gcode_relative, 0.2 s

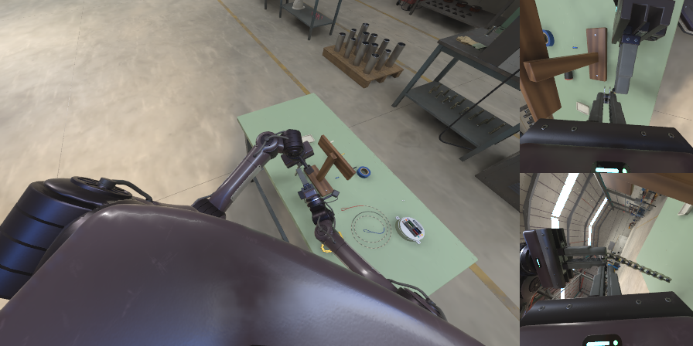R 533 23 156, 67 71 22, 45 -15 -88, 3. L 560 29 180, 36 -23 -90, -62 67 -42, 9. Base. Camera 118 26 790, 46 20 -86, 40 -92 0

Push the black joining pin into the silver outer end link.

T1 G91 G1 X0.0 Y0.0 Z0.0 A0.0 B0.0 C0.0 S0.0
T2 G91 G1 X0.0 Y0.0 Z0.0 A0.0 B0.0 C0.0 S0.4
